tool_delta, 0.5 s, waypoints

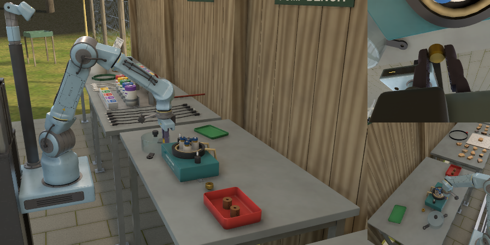R -85 554 1443, 0 100 0, 32 0 -95, 21. Base. Camera 671, 0 32 95, 100 1 0

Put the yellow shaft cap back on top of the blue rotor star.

R576538459500500500492 B500500500
